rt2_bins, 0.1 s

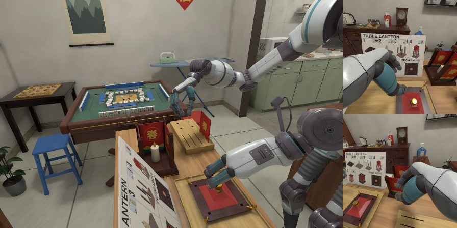R 649 -249 226, 6 59 -81, 100 -3 5, 14, tips 21 41 153, 34 75 154, 9 75 155. L 663 111 208, 14 -53 -84, -97 -24 -1, 57, tips 22 -20 153, 30 -97 154, 5 -97 154. Camera 888 447 576, -22 -87 -44, -97 26 -3

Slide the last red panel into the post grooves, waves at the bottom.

0 112 120 126 133 128 129 225 128 128 128 128 128 128 128 128 128 128 128 128 128 128 128 132 128 128 128 128 128 128 128 128 128
